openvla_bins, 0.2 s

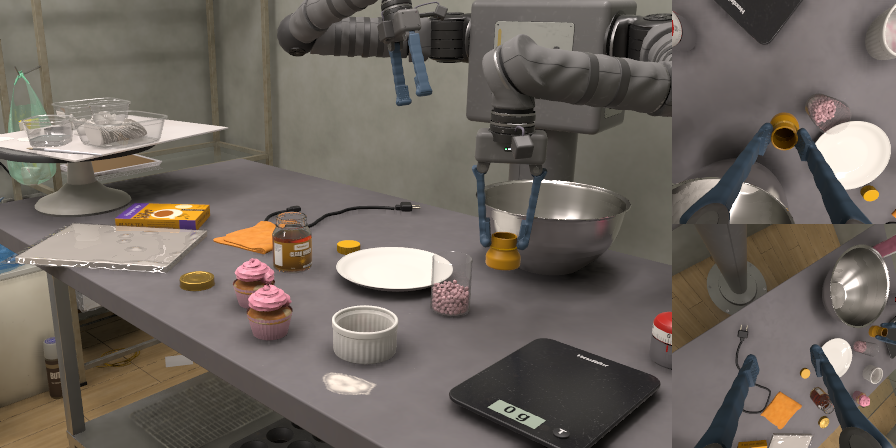R 159 -269 1497, 19 98 2, 33 -4 -94, 81. L 256 20 1103, 0 96 29, -97 -7 23, 36. Camera 463, 0 -95 -30

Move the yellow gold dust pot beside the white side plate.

123 153 123 115 175 107 167 108 114 165 128 128 128 57
